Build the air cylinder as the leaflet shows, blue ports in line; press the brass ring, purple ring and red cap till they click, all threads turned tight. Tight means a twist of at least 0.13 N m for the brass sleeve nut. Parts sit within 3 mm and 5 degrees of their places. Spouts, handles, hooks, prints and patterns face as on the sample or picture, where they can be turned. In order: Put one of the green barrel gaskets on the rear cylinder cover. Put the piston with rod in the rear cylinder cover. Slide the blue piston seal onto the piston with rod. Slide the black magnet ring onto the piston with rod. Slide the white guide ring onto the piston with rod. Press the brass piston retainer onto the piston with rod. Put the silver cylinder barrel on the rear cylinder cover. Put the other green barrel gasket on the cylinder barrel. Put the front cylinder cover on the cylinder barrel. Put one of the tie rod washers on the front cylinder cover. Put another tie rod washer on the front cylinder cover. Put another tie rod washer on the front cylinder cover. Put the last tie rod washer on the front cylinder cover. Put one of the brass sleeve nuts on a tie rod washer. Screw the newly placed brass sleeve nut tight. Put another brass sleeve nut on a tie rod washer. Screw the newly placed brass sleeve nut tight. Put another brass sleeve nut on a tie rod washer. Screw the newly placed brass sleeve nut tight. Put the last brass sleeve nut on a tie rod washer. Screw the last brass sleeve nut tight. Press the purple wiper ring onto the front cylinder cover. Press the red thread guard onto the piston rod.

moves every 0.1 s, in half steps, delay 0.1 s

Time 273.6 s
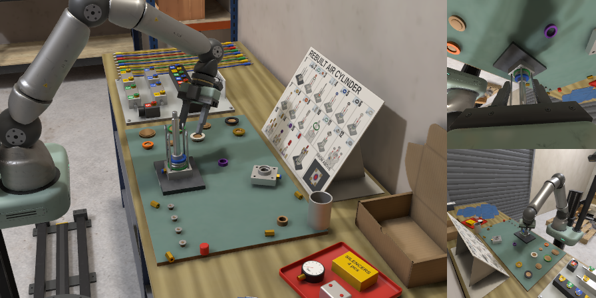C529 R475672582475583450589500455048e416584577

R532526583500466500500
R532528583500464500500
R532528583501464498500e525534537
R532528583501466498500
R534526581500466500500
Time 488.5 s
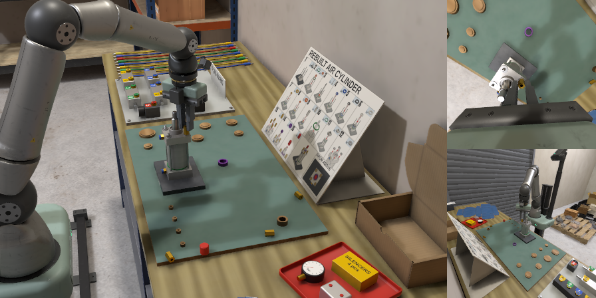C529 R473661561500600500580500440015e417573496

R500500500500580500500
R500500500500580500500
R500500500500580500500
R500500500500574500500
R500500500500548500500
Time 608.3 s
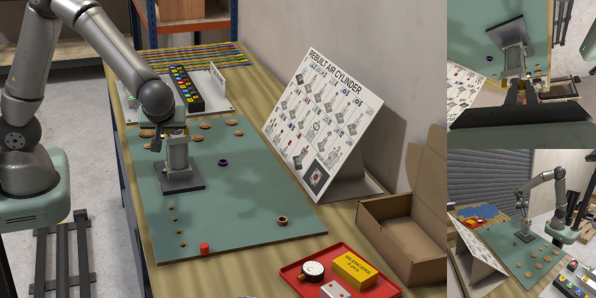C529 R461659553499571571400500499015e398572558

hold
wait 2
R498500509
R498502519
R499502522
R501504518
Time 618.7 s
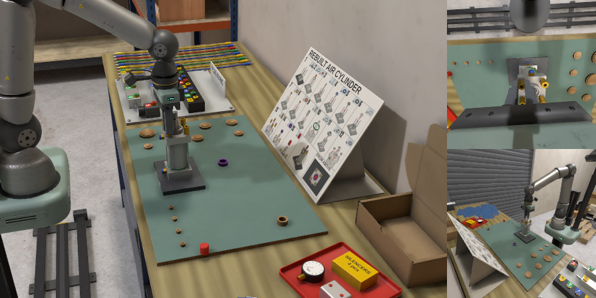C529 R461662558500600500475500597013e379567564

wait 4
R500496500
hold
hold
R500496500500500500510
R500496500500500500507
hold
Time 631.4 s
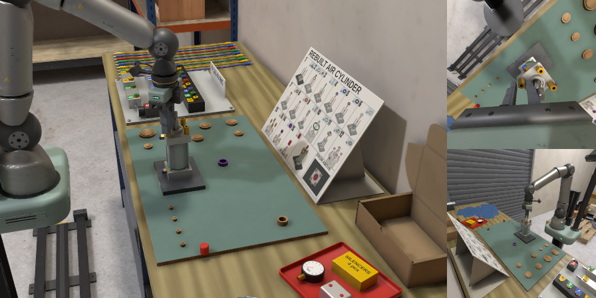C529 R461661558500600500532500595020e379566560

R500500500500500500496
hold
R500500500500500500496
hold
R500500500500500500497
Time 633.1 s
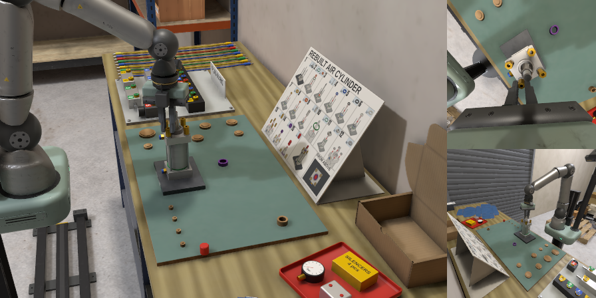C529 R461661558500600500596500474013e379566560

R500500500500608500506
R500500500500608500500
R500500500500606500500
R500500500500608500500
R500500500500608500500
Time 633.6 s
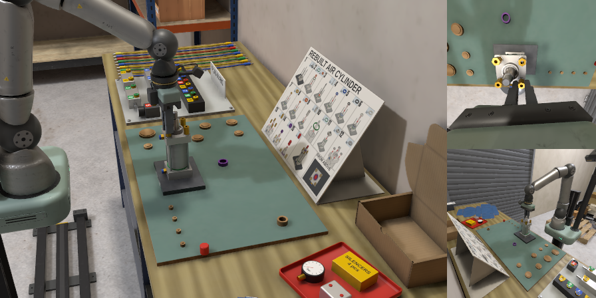C529 R461661558500600500528500404013e378566562

R500498500500606500500
R500498500500606500500
R500498500500608500500
R500498500500608500500
R500498500500608500500
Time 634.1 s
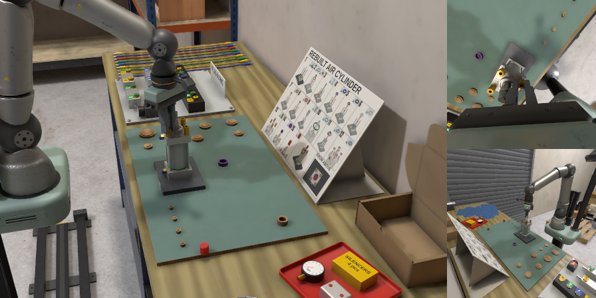C529 R461661558500600500432500427013e378566562

R500498500500606500500
R500498500500606500500
R500498500500608500500
R500498500500608500500
R500498500500606500500
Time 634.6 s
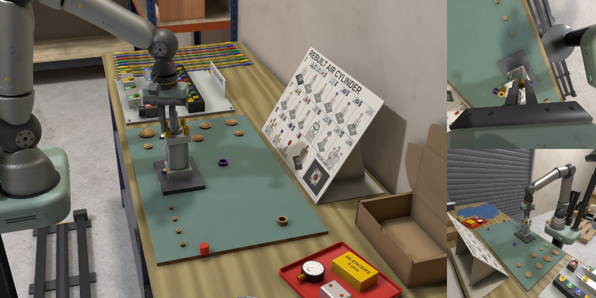C529 R461661558500600500402500521013e378566562

R500498500500608500500
R500498500500608500500e500500510
R500498500500606500500
R500498500500574500500
R500498500500530500500
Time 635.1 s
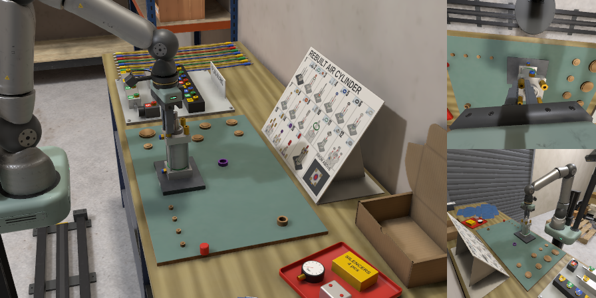C529 R461661558500600500467500594013e379567564

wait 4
R500496500
hold
hold
R500496500500500500510
R500496500500500500507
hold
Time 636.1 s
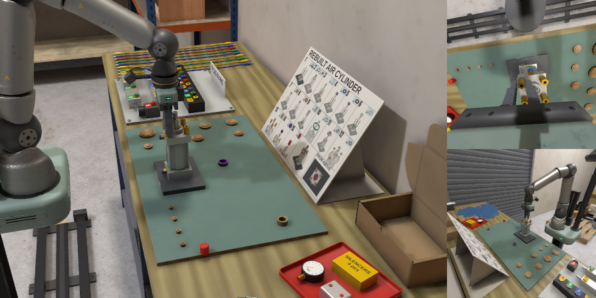C529 R462661558500600500480500598020e379567564

hold
R500500500500486500500
R498500499500446500500
R498500499500410500500
R500500500500396500500
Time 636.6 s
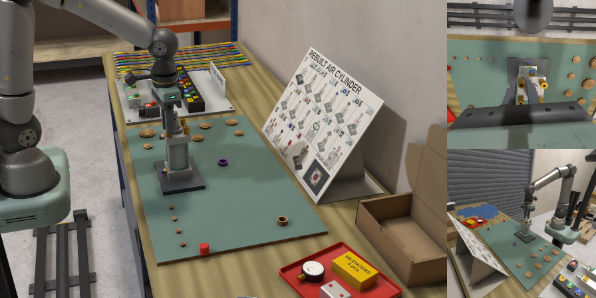C529 R461661558500600500453500588020e378566564

R500500500500392500500
R500500500500392500500
R500500500500394500500
R502500501500394500500
R500500500500392500500
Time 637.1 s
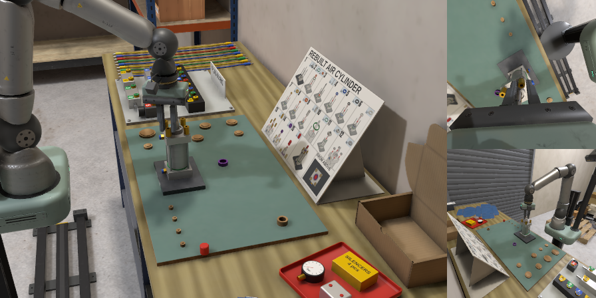C529 R461661558500600500400500506020e378566563

R500500500500392500500
R500500500500392500500
R500500500500392500500
R500500500500394500500
R500500500500394500500
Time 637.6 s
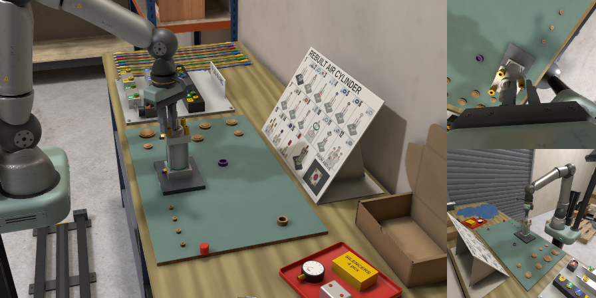C529 R461661558501600500444500417020e378566562

R500500500500392500500
R500500500500392500500
R500500500500394500500
R500500500500394500500
R500500500500392500500
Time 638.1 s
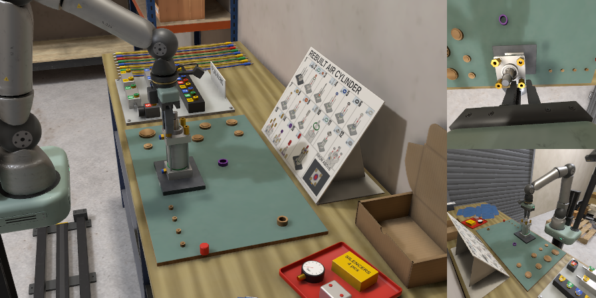C529 R461661558500600501541500409020e378566561

R500500500500392500500
R500500500498392499500
R500500500498394499500
R500500500500392500500
R500500500500392500500
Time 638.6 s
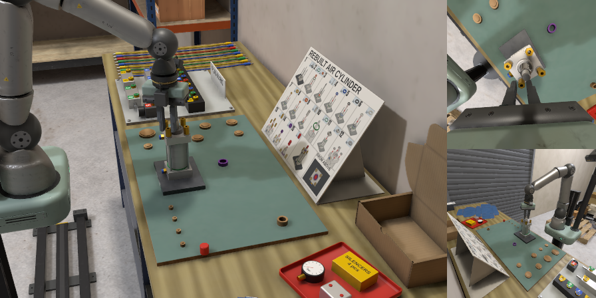C529 R461661558500600500599500488020e378566561

R500500500500392500500
R500500500500394500500
R500500500500394500500
R498500499500392500500
R500500500500406500500
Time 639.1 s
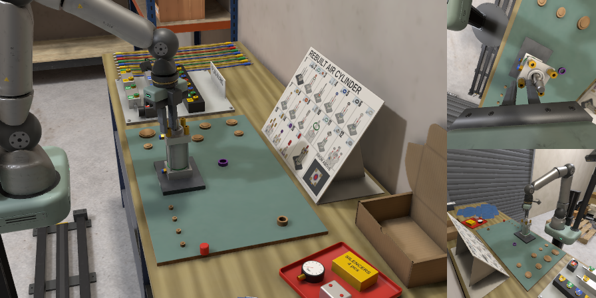C529 R461661558500600500561500579020e378566560

R500500500500448500500
R500500500500484500500
hold
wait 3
R500502500
hold
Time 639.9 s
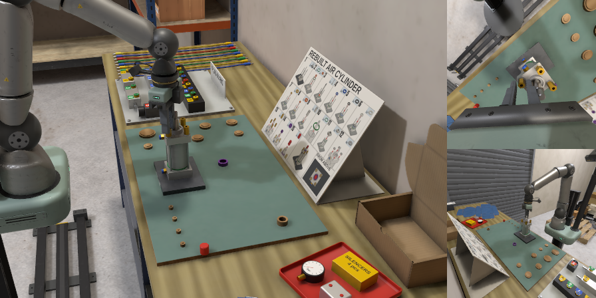C529 R461661558500600500531500595020e378566560

hold
R500500500500500500496
hold
R500500500500500500496
hold
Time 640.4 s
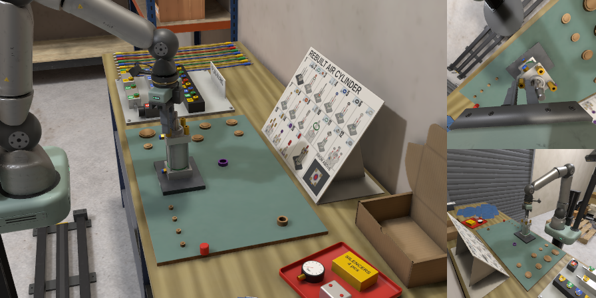C529 R461661558500600500531500595016e379566560

R500500500500502500496
R500500500500532500500
R500500500500576500500
R500500500500600500500
R500500500500606500500
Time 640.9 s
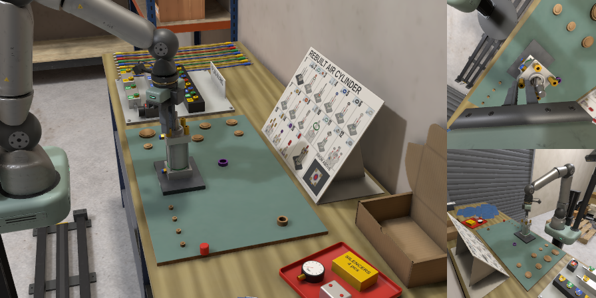C529 R461661558500600500557500582015e379566560

R500500500500608500500
R500500500500608500500
R500500500500608500500
R500500500500608500500
R500500500500606500500e498500509
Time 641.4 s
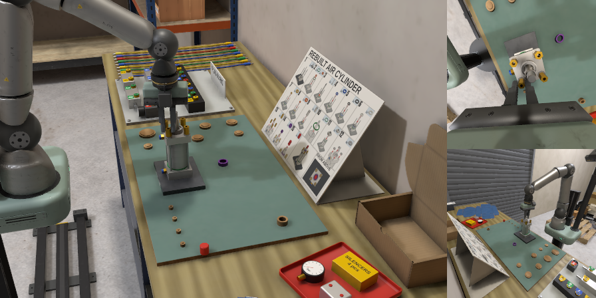C529 R461661558500600500600500494015e378566560

R500500500500606500500
R500500500500608500500
R500500500500608500500
R500500500500608500500
R500500500500608500500
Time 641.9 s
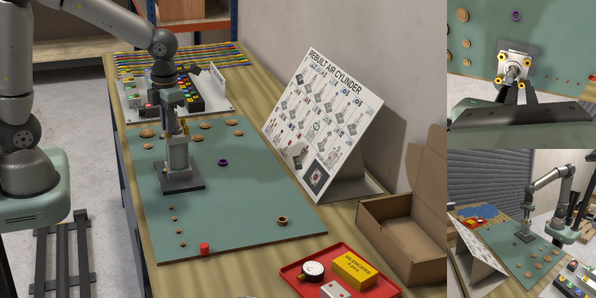C529 R461661558500600500546500411015e378566562

R500500500500608500500
R500500500500606500500
R500500500500606500500
R500500500500608500500
R500500500500608500500
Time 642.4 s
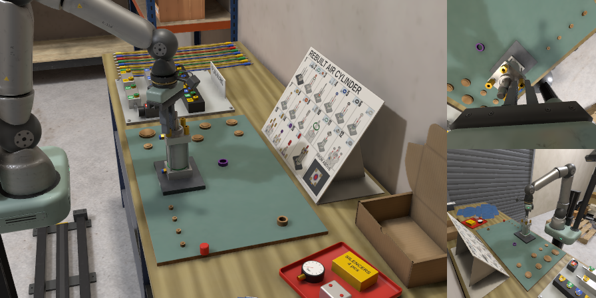C529 R461661558500600500448500414015e378566562

R500500500500608500500
R500500500500608500500
R500500500500608500500
R500500500500606500500
R500500500500606500500
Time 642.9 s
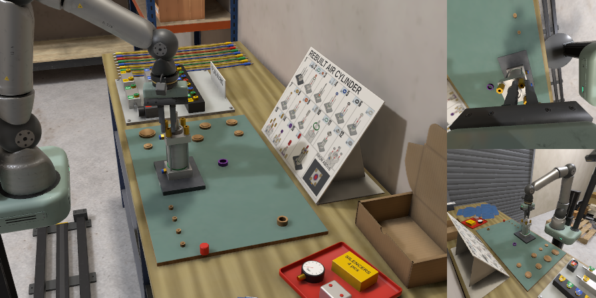C529 R461661558500600500400500501015e378566562

R500500500500608500500
R500500500500608500500
R500500500500586500500
R500500500500556500497e498500509
R500500500500540500497
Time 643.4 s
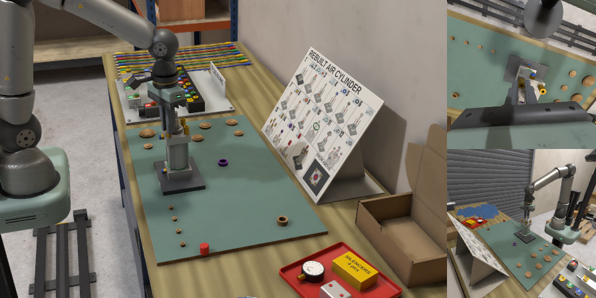C529 R461661558500600500443500582013e379566563

R500500500500536500506
R500500500500536500500
R500500500500536500500
R500500500500526500506
R500500500500512500500
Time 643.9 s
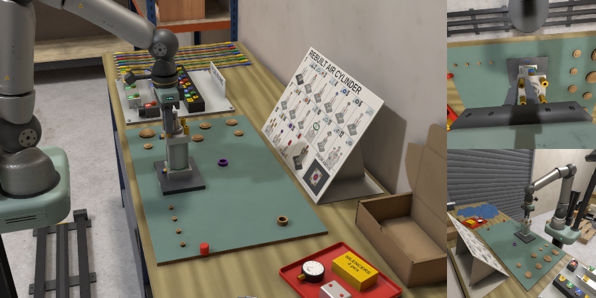C529 R461661558500600500475500597014e379567564

hold
hold
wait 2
R500500500500502500510
R500500500500502500505
hold
